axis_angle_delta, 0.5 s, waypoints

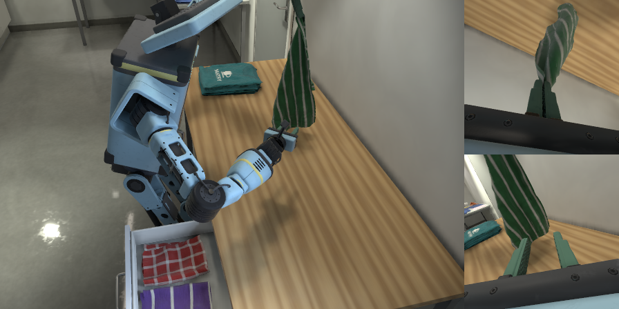R 496 -68 1053, 44 88 -15, 90 -45 0, 39. L 520 201 1387, 38 0 -93, -39 91 -16, 2. Base. Camera 317 -1238 1893, -2 77 -64, 100 4 0

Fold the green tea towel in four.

right position: 3.5 4.6 0.9; rotation: 0.26 -0.08 0.96 4.9
left position: 0.0 0.0 0.0; rotation: 0.37 0.01 -0.93 13.2; gripper: 0.0
base: 0.0 0.0 0.0
